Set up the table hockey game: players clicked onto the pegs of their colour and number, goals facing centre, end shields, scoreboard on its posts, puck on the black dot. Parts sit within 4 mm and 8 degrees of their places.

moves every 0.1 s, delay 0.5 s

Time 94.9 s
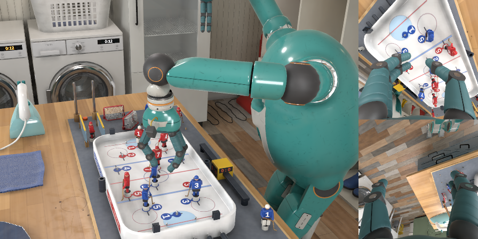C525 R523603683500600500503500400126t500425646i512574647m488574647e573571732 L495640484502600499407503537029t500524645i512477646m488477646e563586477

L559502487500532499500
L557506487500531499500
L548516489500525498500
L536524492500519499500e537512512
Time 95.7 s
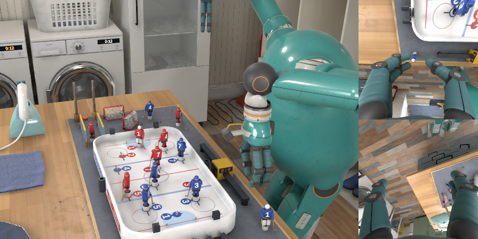C525 R523603683500600500503500400126t500425646i512574647m488574647e573571732 L547642473500600496475503597029t500524645i512477646m488477646e617593473

L500504500
L500501500
hold
hold
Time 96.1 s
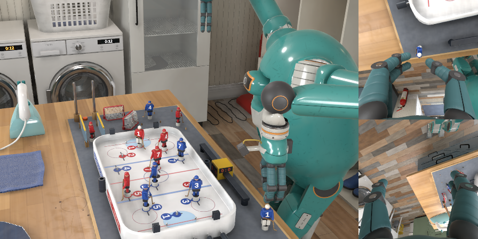C525 R523603683500600500503500400126t500425646i512574647m488574647e573571732 L554652472501600496489504599029t500524645i512477646m488477646e628596477

hold
L499509501500499500500t500499500i500501500m500502500
L499518502500498500500t500495499i500504499m500504499
L499521502t500499500i500501500m500501500
L500518501t500497499i500503499m500503499e500503499
L500514500t500497501i500504501m500504501
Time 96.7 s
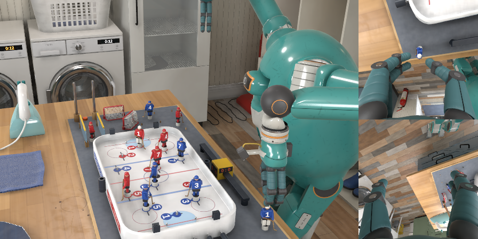C525 R523603683500600500503500400126t500425646i512574647m488574647e573571732 L554653472501600496489504599029t500524645i512477646m488477646e628596477

L500509499
Lm500504501
Lt500496500i500505500m500505500
Lt500495500i500506500m500506500
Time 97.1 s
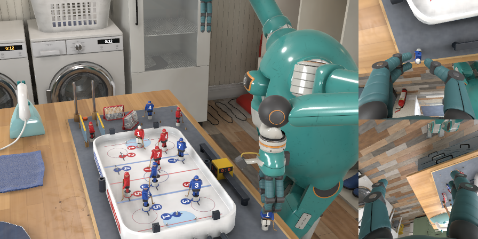C525 R523603683500600500503500400126t500425646i512574647m488574647e573571732 L554660472501600496487504599025t500521645i512479646m488480646e627595477

Lt500495500i500506500m500506500
Lt500495500i500506500m500506500
Lt500498499i500502499m500502499
Lt500494497i500504497m500504497
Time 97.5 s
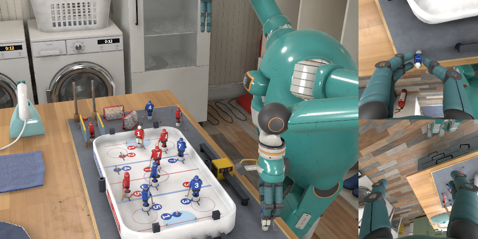C525 R523603683500600500503500400126t500425646i512574647m488574647e573571732 L554664472501600496487504599018t500518645i512483647m488484647e627596476

Lt500490495i500507496m500507496
L500499500
L500490500
L499479500
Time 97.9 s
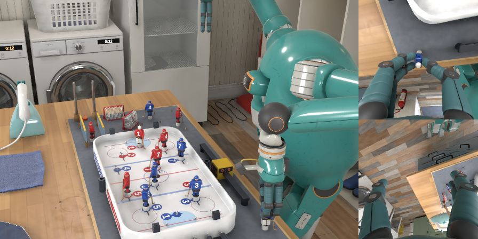C525 R523603683500600500503500400126t500425646i512574647m488574647e573571732 L554663472501600496487504599011t500515646i512487648m488488648e627596476

L496466500500498500500
L489457500500495500500e489498496
L472462500500489500500e471494489
L456473500500483500500e454488486
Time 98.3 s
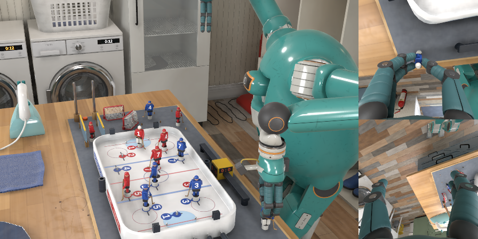C525 R523603683500600500503500400126t500425646i512574647m488574647e573571732 L554663472501600496487504599009t500514645i512487646m488488646e627596476

L444485500500478500500e444484488
L439496500500475500500e438486492
L437500500500474500500
L439501500499475500500
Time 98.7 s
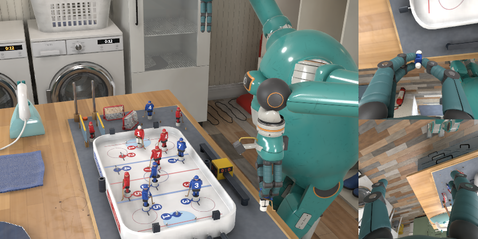C525 R523603683500600500503500400126t500425646i512574647m488574647e573571732 L550647472501600496482504598009t500514645i512487646m488488646e625595476

L445505500499477500500
L452509500499480501500
L468512499499487501500
L483513499500493501500
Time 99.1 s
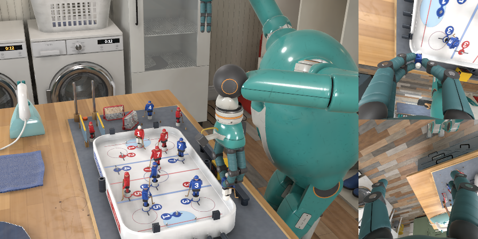C525 R523603683500600500503500400126t500425646i512574647m488574647e573571732 L525642472502600497450503586009t500514645i512487646m488488646e602589471

L493511499500497501500
L499508500
hold
hold
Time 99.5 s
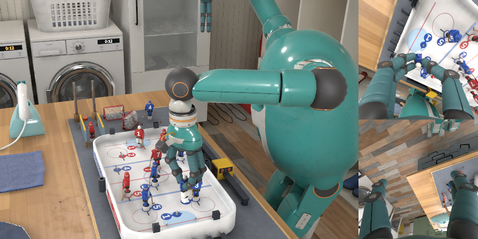C525 R523603683500600500503500400126t500425646i512574647m488574647e573571732 L503644471504600498425504566009t500514645i512487646m488488646e577586473

L500500500
hold
hold
L500501500
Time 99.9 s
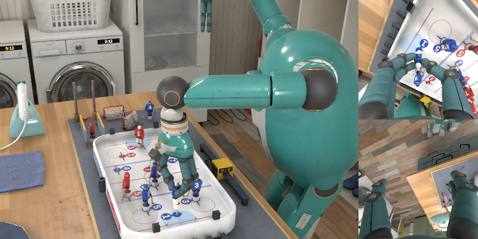C525 R523603683500600500503500400126t500425646i512574647m488574647e573571732 L500648471503600498422504562009t500514645i512487646m488488646e572587474

L500503500
L501505499
L501505499
L500505499
L500505500
L500505500
L500505500
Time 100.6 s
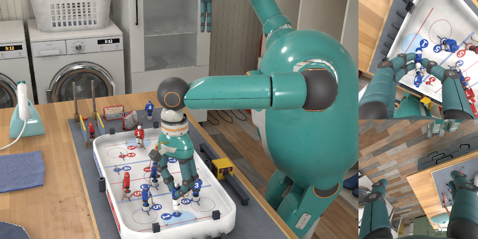C525 R523603683500600500503500400126t500425646i512574647m488574647e573571732 L500649471503600498422504563009t500514645i512487646m488488646e572587474

L500505500
L500505500
L500505500
L500507500
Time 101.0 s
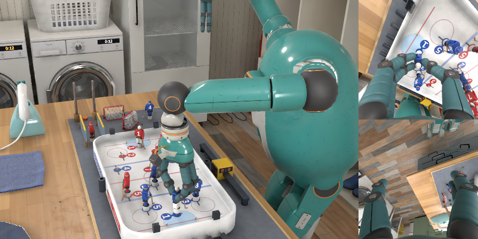C525 R523603683500600500503500400126t500425646i512574647m488574647e573571732 L500651471503600498422504563009t500514645i512487646m488488646e572588473

L500508500
L501509500
L500500500i500508498m500508498
hold
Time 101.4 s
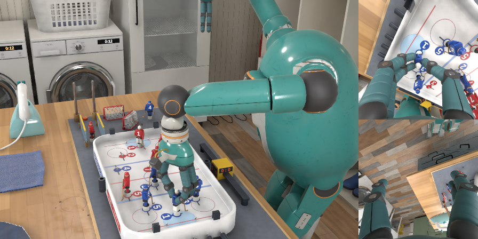C525 R523603683500600500503500400126t500425646i512574647m488574647e573571732 L500653471503600498422504563009t500514645i512487646m488488646e572588473

hold
hold
hold
hold
